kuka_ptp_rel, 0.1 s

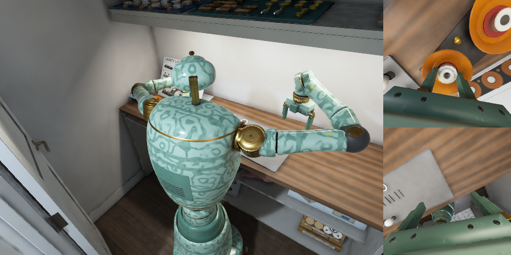R joints 127 74 -97 124 -118 129 -153, 370 -335 1087, -2 0 -100, -39 -92 1, 110. L joints 81 63 -77 99 115 -107 -166, 489 363 910, 0 0 -100, 83 57 0, 45. Torso joints 297. Base. Camera -541 -443 1772, 62 48 -63, 54 -83 -10

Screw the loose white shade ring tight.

L: PTP_REL {A1 -0.03, A2 -0.07, A3 0.07, A4 -0.26, A5 -0.04, A6 0.06, A7 -0.28}
L: GRIP(59.9)
